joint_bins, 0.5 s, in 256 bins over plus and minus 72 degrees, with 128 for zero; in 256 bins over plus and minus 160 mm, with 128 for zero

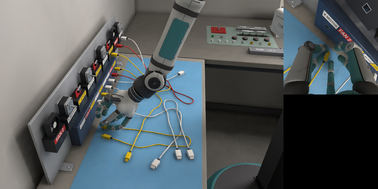R joints 0 69 90 15 -24 100, 758 -31 47, 69 -11 -72, -37 -90 -21, 42, tips 0 -29 147, 27 -9 146, 17 24 146, -17 24 146, -27 -9 147. Torso joints 896. Camera 723 708 688, -10 -80 -59, -99 14 -1

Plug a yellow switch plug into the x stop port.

128 133 124 127 127 129 57 128 132 129 125 129 128 126 125 128 130 125 128 132 130 128 128
